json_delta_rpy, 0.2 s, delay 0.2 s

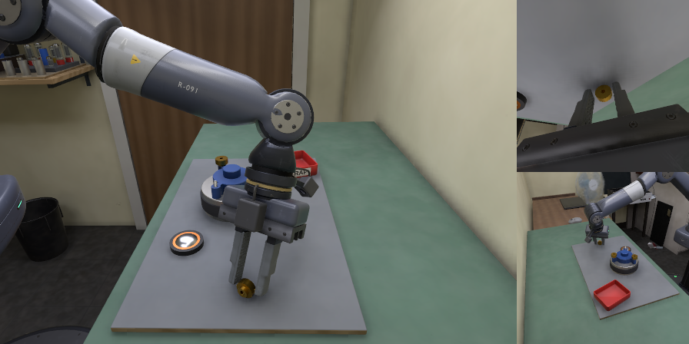R 573 -295 30, -33 -30 -90, 66 -75 1, 32. Camera 496 -612 365, 25 85 -46, 95 -30 -3

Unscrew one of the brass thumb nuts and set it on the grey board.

{"arm": {"position": {"x": 0.7, "y": 0.3, "z": -0.5}, "rotation": {"roll": -0.6, "pitch": 0.5, "yaw": 0.0}}}
